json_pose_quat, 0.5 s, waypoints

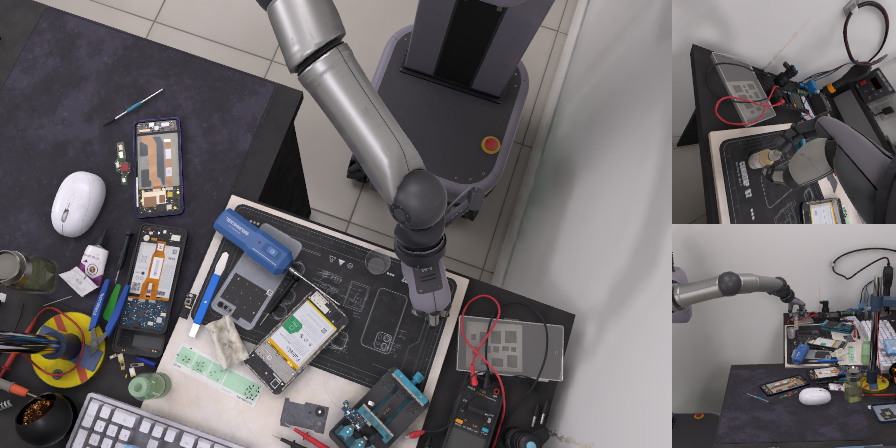R 579 61 67, 0 0 -100, 83 55 0, 28, tips 13 19 105, 20 60 105, 6 60 105, -8 34 55. Camera 718 -20 912, -22 -9 -97, -35 94 -1
{"arm": {"position": [0.579, 0.061, 0.067], "rotation": [0.001, -0.474, -0.881, 0.000], "gripper": 0.028, "thumb": [0.013, 0.019, 0.105], "index": [0.020, 0.060, 0.105], "middle": [0.006, 0.060, 0.105], "ring": [-0.008, 0.034, 0.055]}}

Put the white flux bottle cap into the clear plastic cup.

{"arm": {"position": [0.579, 0.062, 0.067], "rotation": [0.001, -0.807, -0.590, 0.002], "gripper": 0.029, "ring": [-0.008, 0.034, 0.054]}}
